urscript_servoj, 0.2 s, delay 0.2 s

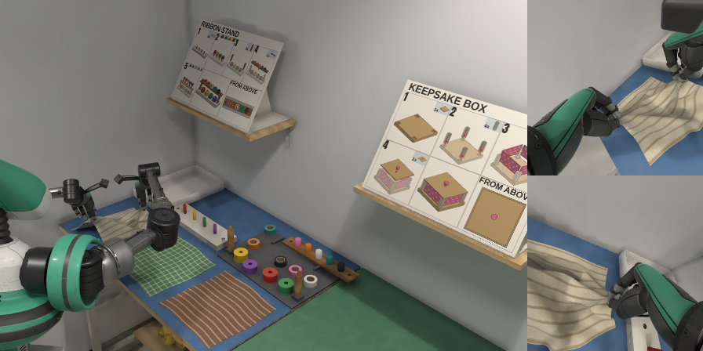R joints 101 34 -77 61 81 -58 0, 749 -180 57, -1 1 -100, 90 43 0, 0, tips 16 36 123, 21 48 125, 7 47 126, -12 47 122, -28 49 109. L joints 106 16 -87 92 44 -89 104, 629 -38 80, 18 -17 -97, -90 -42 -9, 0, tips 15 -44 124, 21 -58 125, 4 -56 125, -13 -52 122, -27 -54 109. Torso joints 113. Base. Camera -1042 -759 1165, 88 7 -47, 8 -100 1
servoj([1.7683, 0.5889, -1.3467, 1.0624, 1.4185, -1.0149, 0.0087]) # right
rq_move(255) # right
set_thumb([0.016, 0.036, 0.123]) # right
set_index([0.021, 0.048, 0.125]) # right
set_middle([0.007, 0.047, 0.126]) # right
set_ring([-0.012, 0.047, 0.122]) # right
set_little([-0.028, 0.049, 0.109]) # right
servoj([1.8419, 0.2821, -1.5102, 1.6132, 0.7607, -1.5615, 1.8203]) # left
rq_move(255) # left
set_thumb([0.015, -0.044, 0.124]) # left
set_index([0.021, -0.058, 0.125]) # left
set_middle([0.004, -0.056, 0.125]) # left
set_ring([-0.013, -0.052, 0.122]) # left
set_little([-0.027, -0.054, 0.109]) # left
set_torso([0.113])
set_base([0.000, 0.000, 0.0000])

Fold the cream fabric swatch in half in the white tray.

servoj([1.7942, 0.5639, -1.3415, 1.0349, 1.4055, -1.0383, 0.0343]) # right
set_thumb([0.019, 0.066, 0.109]) # right
set_index([0.019, 0.031, 0.116]) # right
set_middle([0.005, 0.038, 0.120]) # right
rq_move(254) # left
set_thumb([0.020, -0.075, 0.107]) # left
set_index([0.020, -0.042, 0.118]) # left
set_middle([0.004, -0.047, 0.121]) # left
set_base([0.000, 0.000, -0.0002])
